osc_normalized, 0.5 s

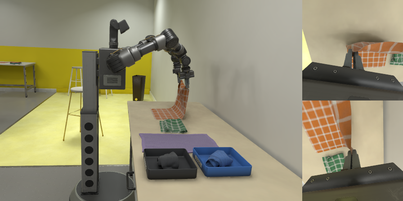R 621 4 1086, 20 13 -97, 98 -1 20, 2. L 628 287 1083, 17 -5 -98, -26 -96 0, 6. Base. Camera 56 -1819 1385, 15 96 -22, 99 -14 5

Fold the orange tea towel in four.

[-0.090, -0.007, -0.058, -0.004, -0.053, -0.012, 1.00, -0.105, 0.006, -0.052, 0.014, 0.000, -0.111, 0.91, 0.000, 0.000, 0.000]
